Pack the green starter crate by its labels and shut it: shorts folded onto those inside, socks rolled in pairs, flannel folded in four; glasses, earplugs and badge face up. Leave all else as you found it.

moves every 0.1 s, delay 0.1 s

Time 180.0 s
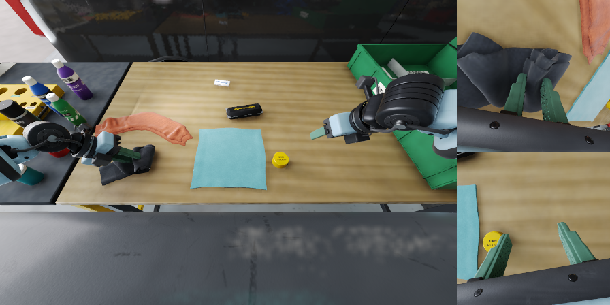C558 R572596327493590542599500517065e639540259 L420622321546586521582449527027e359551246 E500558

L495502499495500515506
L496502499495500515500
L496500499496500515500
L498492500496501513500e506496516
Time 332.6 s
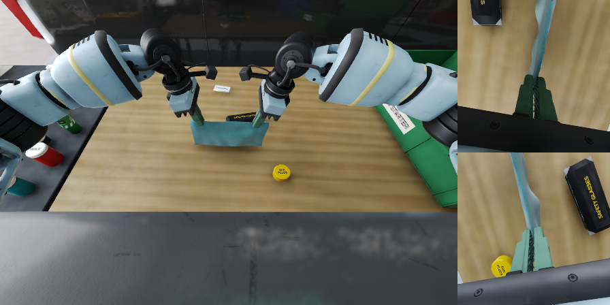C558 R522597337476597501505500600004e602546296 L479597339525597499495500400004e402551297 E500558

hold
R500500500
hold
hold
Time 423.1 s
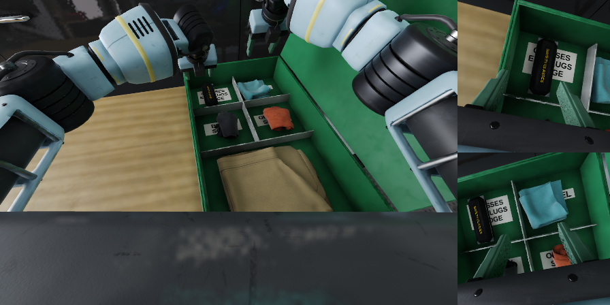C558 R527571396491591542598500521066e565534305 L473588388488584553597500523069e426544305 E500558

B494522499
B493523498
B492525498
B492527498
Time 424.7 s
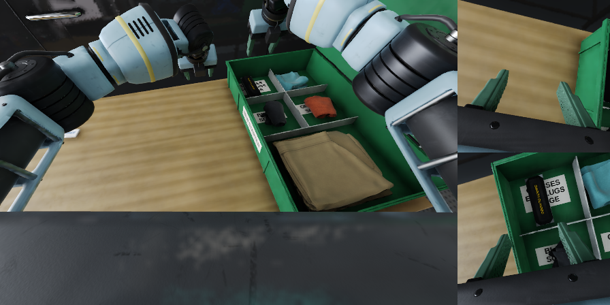C558 R527571397491591542598500521066e565534305 L473587388488584553597500523069e426544305 E500558

B489540497
B489540497
B488539497
B488539497
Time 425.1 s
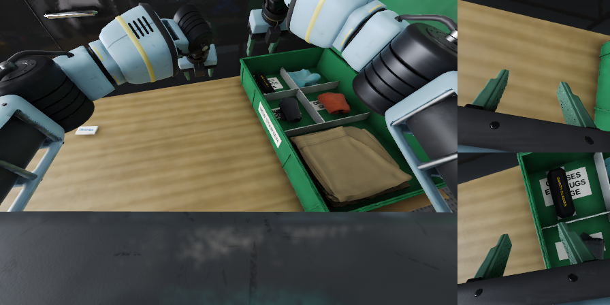C558 R527571396491591542598500521066e565534305 L473587388488584553597500523069e426544305 E500558

B489539498
B489539498
B489539497
B489538497
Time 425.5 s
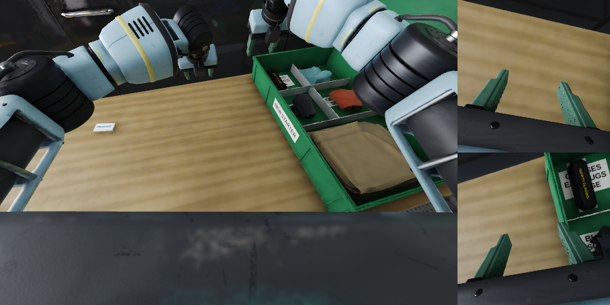C558 R527571396491591542598500521066e565534305 L473587388488584553597500523069e426544305 E500558

B489537498
B489536498
B490535497
B490534497
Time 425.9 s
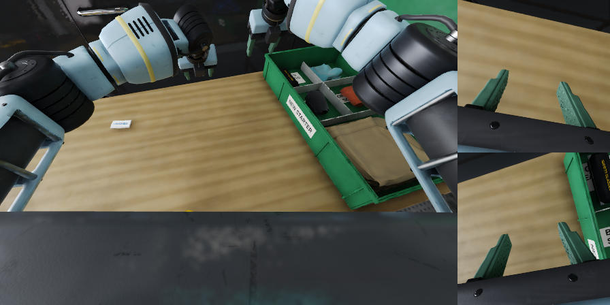C558 R527571396491591542598500521066e566534305 L473587388488584553597500523069e426544305 E500558

B491532498
B491531498
B491529498
B492528498
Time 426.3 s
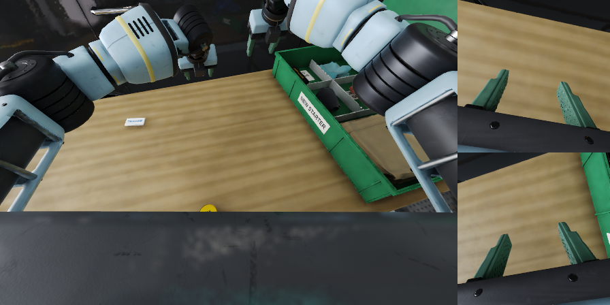C558 R527571396491591542598500521066e566534305 L473588388488584553597500523069e426544305 E500558

B493526499
B493525498
B493523498
B494521499
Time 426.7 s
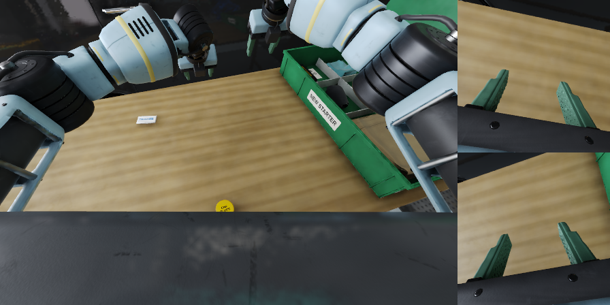C558 R527571396491591542598500521066e566534305 L473588388488584553597500523069e426544305 E500558

B494518499
B495516499
B496515499
B497513499
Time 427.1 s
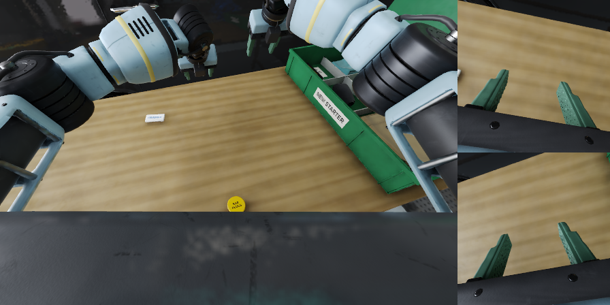C558 R527571396491591542598500521066e566534305 L473588388488584553597500523069e426544305 E500558

B497510499
B497508499
B498506500
hold
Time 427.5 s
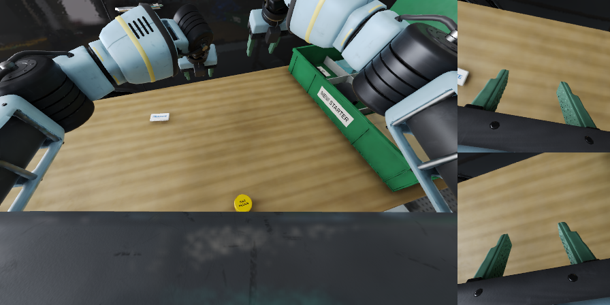C558 R527571396491591542598500521066e566534305 L473588388488584553597500523069e426544305 E500558

hold
hold
hold
hold
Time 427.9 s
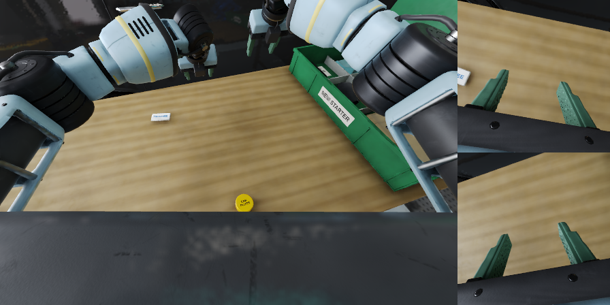C558 R527571396491591542598500521066e565534305 L473588388488584553597500523069e426544305 E500558

hold
hold
hold
R499504489500496501500 L495502499500505500500
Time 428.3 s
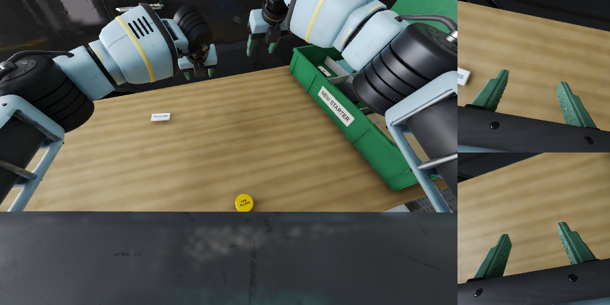C558 R527571396491591542598500521066e566534305 L473588388488584553597500523069e426544305 E500558

R497508478501491501500 L490505498500511500500
R498510471501489501500 L487506497499513501500
R497511467501487502500 L486507497499515501500
R497512465501486502503 L485507497499516500500
